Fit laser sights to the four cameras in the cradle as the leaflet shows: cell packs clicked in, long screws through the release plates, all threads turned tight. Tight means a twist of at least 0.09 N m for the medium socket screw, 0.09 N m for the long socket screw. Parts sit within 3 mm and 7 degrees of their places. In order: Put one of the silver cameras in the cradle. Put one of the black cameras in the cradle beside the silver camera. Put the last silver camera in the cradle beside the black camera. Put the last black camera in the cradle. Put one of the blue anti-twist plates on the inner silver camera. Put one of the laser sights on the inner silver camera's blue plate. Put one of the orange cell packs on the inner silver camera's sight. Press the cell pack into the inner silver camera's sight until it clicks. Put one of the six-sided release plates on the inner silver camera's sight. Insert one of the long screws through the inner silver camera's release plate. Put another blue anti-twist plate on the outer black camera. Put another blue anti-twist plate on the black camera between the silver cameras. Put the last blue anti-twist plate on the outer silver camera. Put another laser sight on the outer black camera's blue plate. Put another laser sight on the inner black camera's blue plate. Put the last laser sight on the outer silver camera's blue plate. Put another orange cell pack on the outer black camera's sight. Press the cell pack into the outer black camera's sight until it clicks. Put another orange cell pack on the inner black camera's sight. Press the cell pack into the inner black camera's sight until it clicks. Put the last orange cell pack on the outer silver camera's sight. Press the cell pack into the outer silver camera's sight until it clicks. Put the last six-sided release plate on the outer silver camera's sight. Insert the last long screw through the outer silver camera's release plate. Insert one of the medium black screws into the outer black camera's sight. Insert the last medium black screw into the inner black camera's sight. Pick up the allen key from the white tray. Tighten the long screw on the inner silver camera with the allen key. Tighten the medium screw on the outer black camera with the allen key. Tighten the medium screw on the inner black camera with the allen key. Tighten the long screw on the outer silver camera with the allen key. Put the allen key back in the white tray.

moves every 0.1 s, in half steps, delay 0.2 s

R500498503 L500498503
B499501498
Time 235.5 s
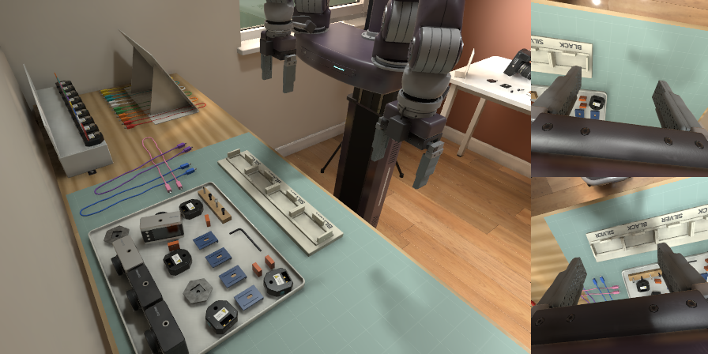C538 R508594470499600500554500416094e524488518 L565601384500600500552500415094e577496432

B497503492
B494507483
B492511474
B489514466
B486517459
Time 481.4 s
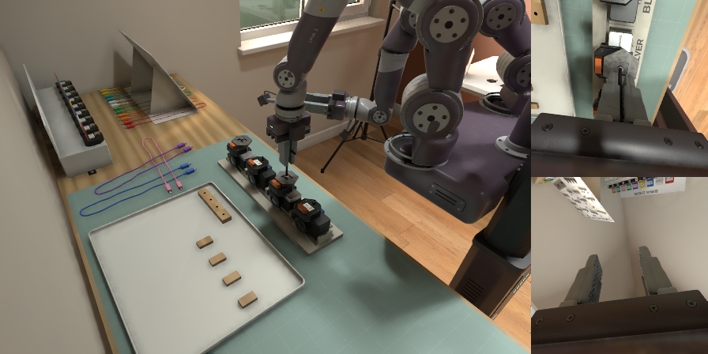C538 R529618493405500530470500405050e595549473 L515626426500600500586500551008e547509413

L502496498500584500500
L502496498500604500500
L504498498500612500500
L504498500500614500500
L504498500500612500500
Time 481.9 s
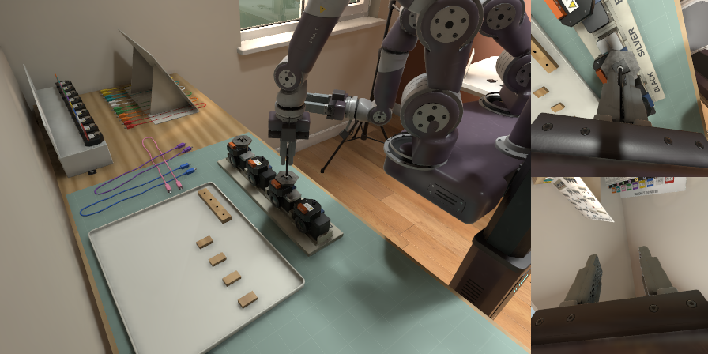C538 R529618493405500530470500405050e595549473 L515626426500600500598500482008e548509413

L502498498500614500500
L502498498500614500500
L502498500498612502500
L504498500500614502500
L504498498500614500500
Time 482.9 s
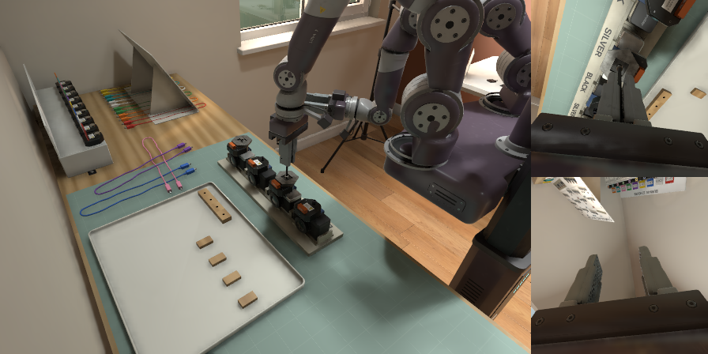C538 R529618493405500530470501405050e595549473 L515626426501600500429501430008e548509413

L502498500500612502500
L502498500500614500500e496496503
L502498498500614500500
L502498498500612502500
L504498498500616502500
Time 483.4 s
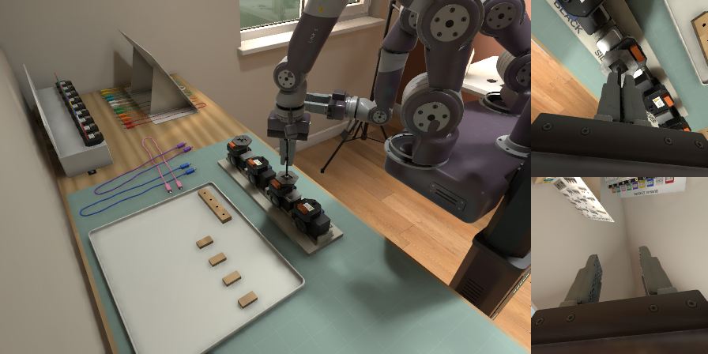C538 R529617493405500530470500405050e595549473 L515627426501600500405501531008e547509413

L504498500500614500500
L502498500500610500500
L502498500500592502500
L502496498500568502500
L504490498500538500500
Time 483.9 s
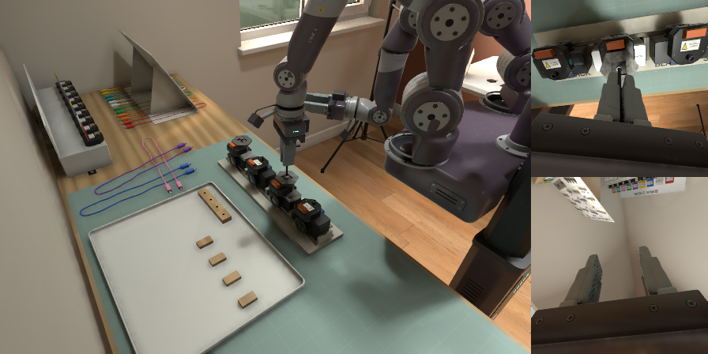C538 R529618493405500530470501405050e595549473 L515627426500600500481500598008e547509413

L504482500500502500500
L502486500500452500500
L502494498500408500500
L502498498500388500500
L502500500500386500500
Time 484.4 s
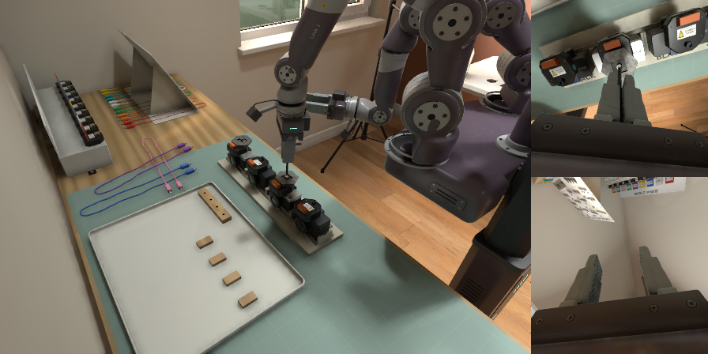C538 R529618493405500530470500405050e595549473 L515624426500600500478500598008e549508413

L502498500500386500500
L504498500500388500500
L504498500500386500500
L502498498500386500500
L502498498500386500500
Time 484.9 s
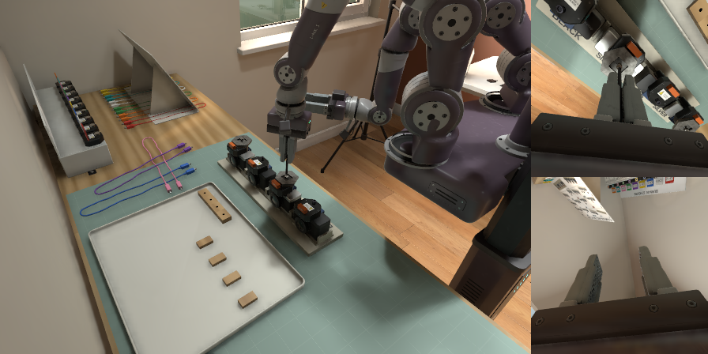C538 R529618493405500530470500405050e595549473 L515625426500600500403500526008e549508413

L504498500500384500500
L504498500500384500500
L502498498500388500500
L502498498502386500500
L502496500502386500500
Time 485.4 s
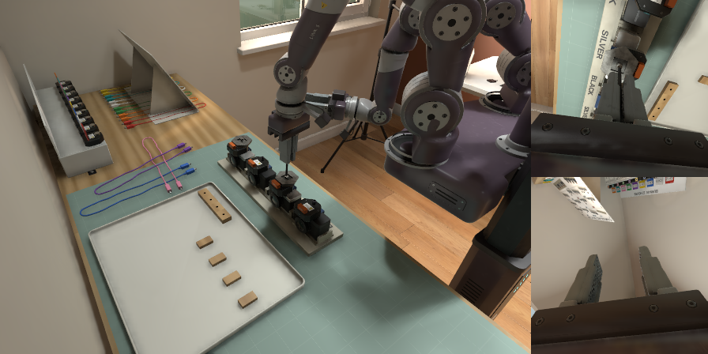C538 R529618493405500530470500405050e595549473 L515625426500600500434500425008e549508413

L504496500500384500500
L504498500500386500500
L502498500500384500500
L502498500500384500500
L502498498500384500500
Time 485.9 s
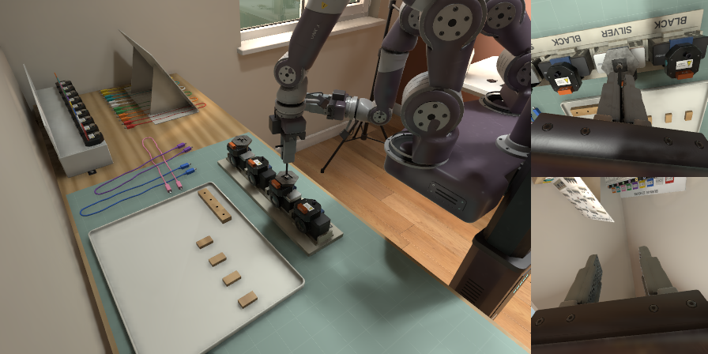C538 R529618493405500530470500405050e595549473 L515624426500600500536500407008e549508413

L504498498500384500500
L504498500500388502500
L502498500500386502500
L502498500500384500500
L502498498500394500500
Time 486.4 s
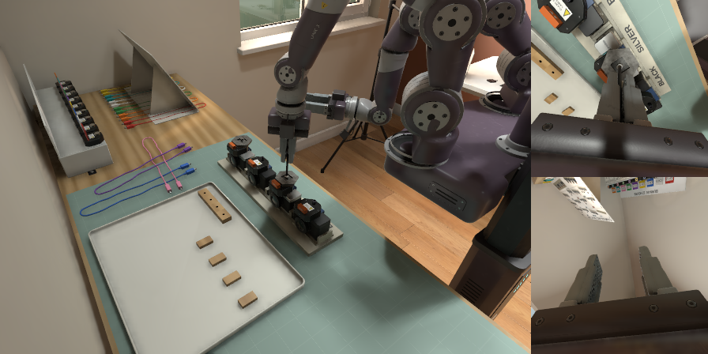C538 R529618493405500530470500405050e595549473 L515625426500600500600500491008e549508413

L502498498500434500500
hold
hold
L502498500500500502500
hold
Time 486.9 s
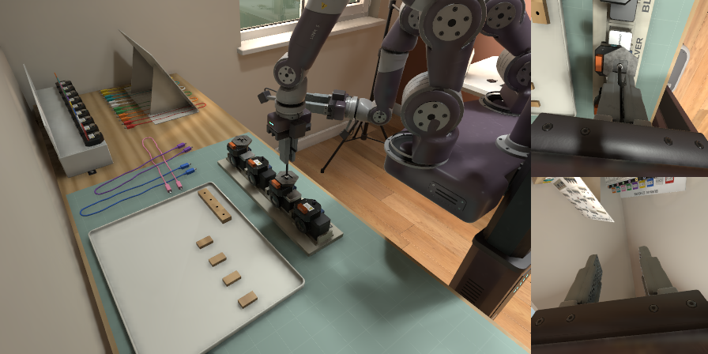C538 R529618493405500530470500405050e595549473 L515625426500600500586500550008e549508413

hold
L504500500
L504504500
L502508500
L502508500
hold
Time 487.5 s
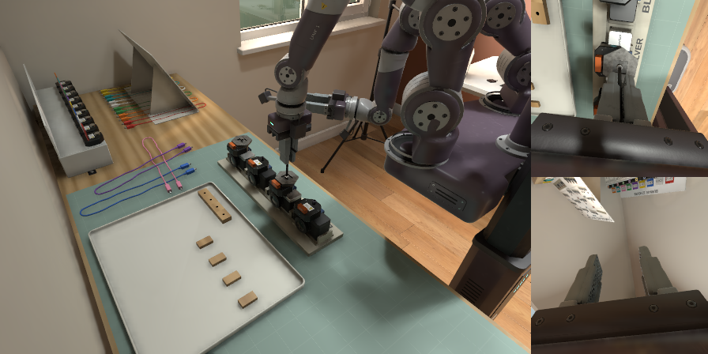C538 R529618493405500530470500405050e595549473 L515625426500600500586500551008e548508413

hold
hold
L502498498500526500500
L504498498500558498500
L504498498500584500500
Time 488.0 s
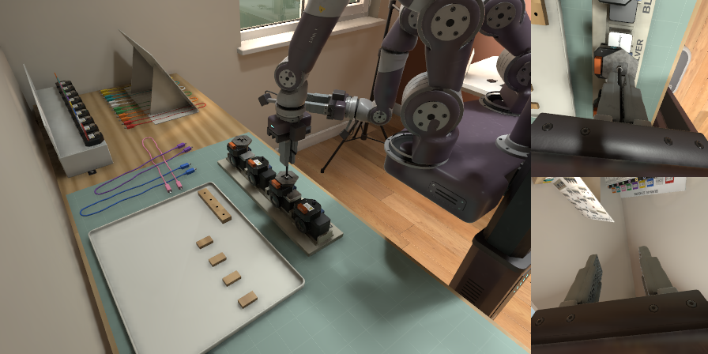C538 R529618493405500530470500405050e595549473 L515627426500600500588500548008e548509414

L504498498500602500500
L504498498500612500500
L502498500500612500500
L502498500500614500500
L502498498500612500500
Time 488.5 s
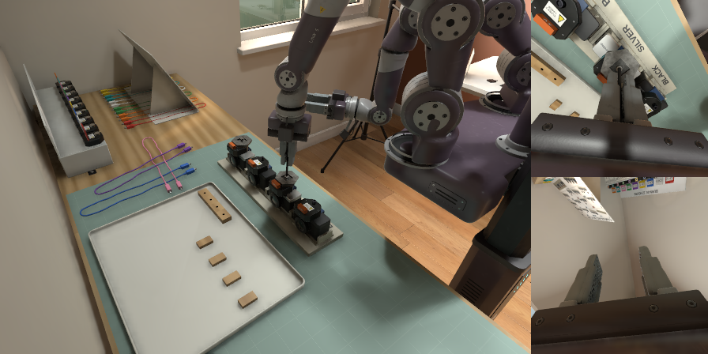C538 R529618493405500530470500405050e595549473 L515627426500600500592500460008e547509413

L502498498500614500500
L502498498500614500500
L502498500500614500500
L504498500500614502500
L504498498500612502500
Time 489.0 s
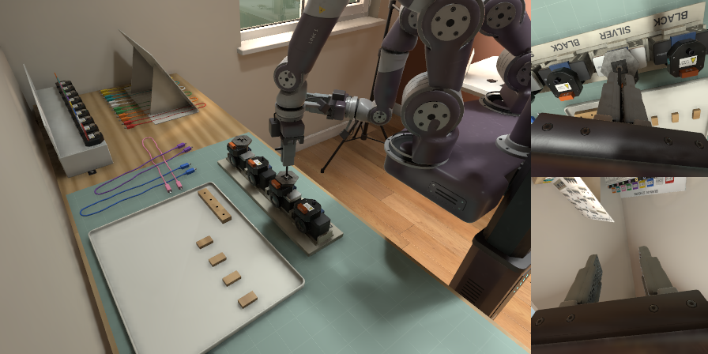C538 R529618493405500530470500405050e595549473 L515627426501600500507500400008e547509413

L504498498498612500500
L502498500498614500500
L502498500500614500500
L502498498500612500500
L502498498500614502500
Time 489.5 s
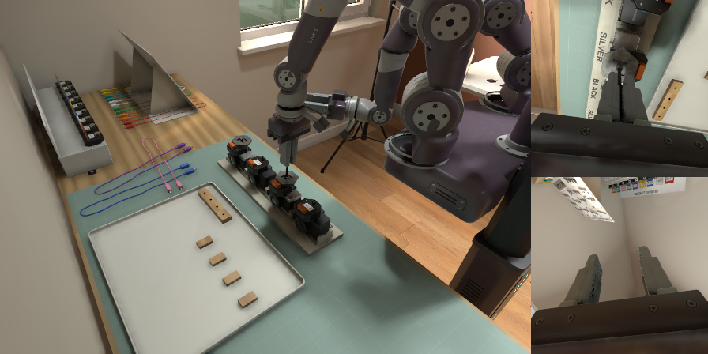C538 R529618493405500530470500405050e595549473 L515627426500600500415500447008e547509414

L502498500500614502500
L504498500500614500500
L502498500500614500500
L502498498500614500500
L502498498500612502500
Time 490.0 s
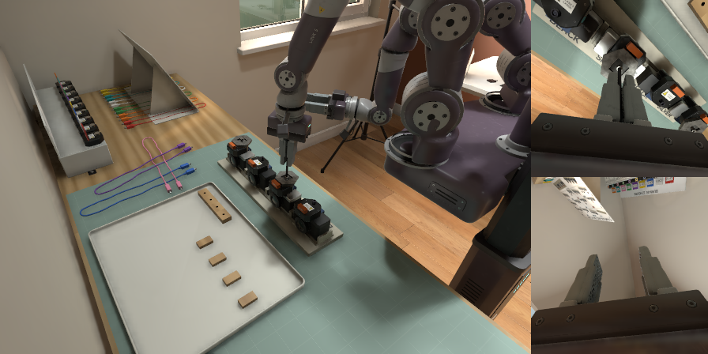C538 R529618493405500530470501405050e595549473 L515627426500600500414500551008e547509413

L504498500500608502500
L504498500500594500500
L502496498500570500500
L502490498500538500500
L502484500500502500500
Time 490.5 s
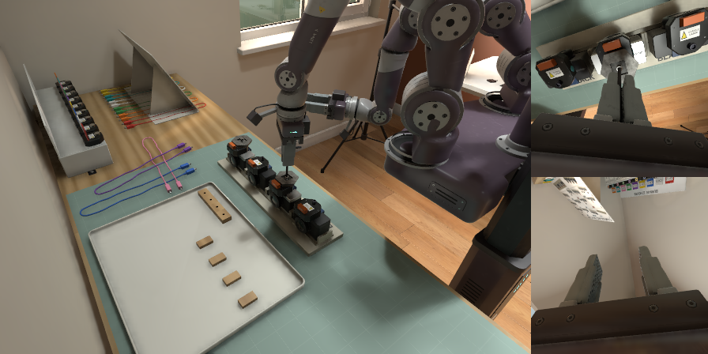C538 R529618493405500530470500405050e595549473 L515627426500600500494500600008e547509413

L504486500500452500500
L502494500500408500500
L502498500500390500500
L502498498500386500500
L502498498500384500500
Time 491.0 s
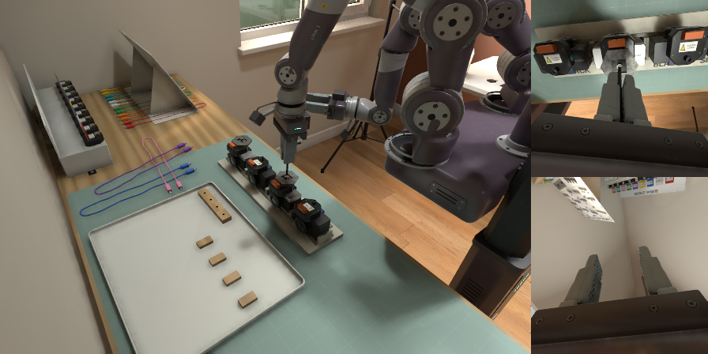C538 R529618493405500530470500405050e595549473 L515625426500600500458500591008e549508413

L502498500500386500500
L504498500500388500500
L504498500500386500500
L502498498500386500500
L502498498500384500500
